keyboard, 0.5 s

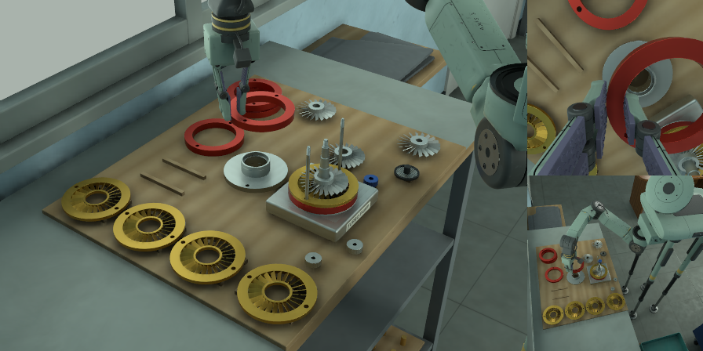R -57 624 1070, -1 100 0, 96 1 27, 15. Base. Camera 780, 0 59 81, 100 1 0

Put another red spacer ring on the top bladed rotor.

> d77 r42 s85 e3 x15
